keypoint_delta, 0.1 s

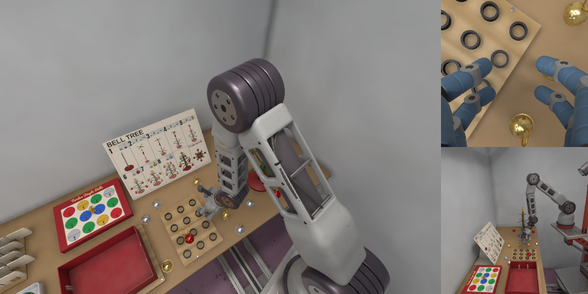R -54 844 376, -39 89 24, 38 -8 92, 45, tips 18 -31 147, 18 31 147, -18 31 147, -18 -31 147. Base. Camera 939, 0 78 63, 100 0 0

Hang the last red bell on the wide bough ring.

R475504466524513503542509504t500500500i500501500m500500500r500500500
